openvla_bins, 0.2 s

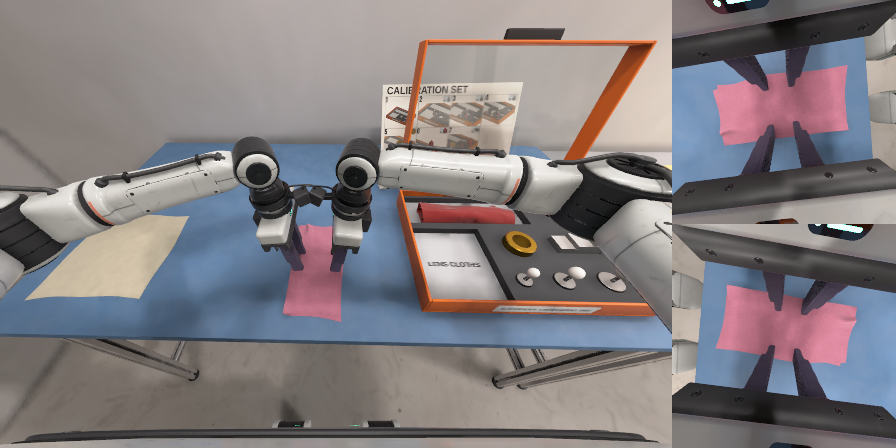R 0 82 526, -13 66 74, 1 -74 67, 34. L -88 80 528, 13 66 74, -2 74 -67, 34. Base. Head 0 48. Camera 476, 0 -67 -74

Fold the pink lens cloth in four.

128 132 133 128 128 128 67 128 132 133 128 128 128 67 128 128 128 128 128
